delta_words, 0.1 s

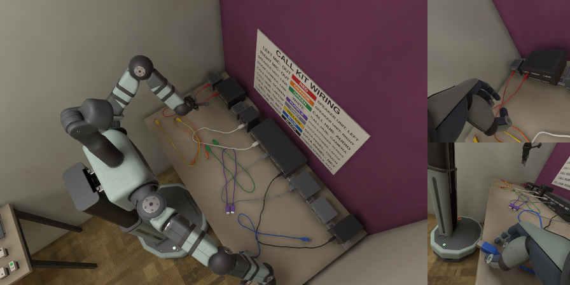R -11 1397 47, -49 87 -6, -12 0 99, 16, tips 12 20 105, 13 59 106, 6 37 62, -8 34 55. L -195 1207 767, 20 98 5, 25 0 -97, 10, tips 14 -23 91, 15 -55 92, 6 -37 62, -9 -34 55. Base. Camera 1411, -8 91 42, 100 9 0

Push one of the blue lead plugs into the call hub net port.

R right 1 down 3 away 1 tipaway 0 open 1t500501500i500500500m500500500r500500500 L right 0 open 1t500500500i500500500m500500499r500500500 B500500500
